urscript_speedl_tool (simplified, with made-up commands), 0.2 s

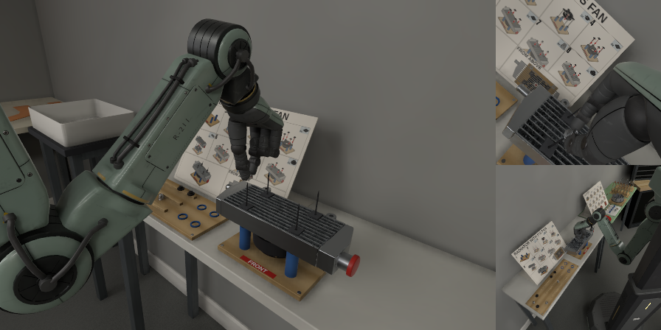R 12 251 570, 0 100 0, 54 0 84, 0, tips 20 44 149, 21 71 150, 8 53 80, -14 50 72. Base. Camera 445, 1 39 92, 100 -4 0

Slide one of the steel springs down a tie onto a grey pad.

speedl(in_tool([0.005, 0.000, 0.035, 0.00, 0.00, 0.00]), a=5)
rq_move(254)
set_thumb([0.000, 0.000, 0.000])
set_index([0.000, 0.000, 0.000])
set_middle([0.000, 0.000, 0.000])
set_ring([0.000, 0.000, 0.000])
set_base([0.000, 0.000, 0.00])
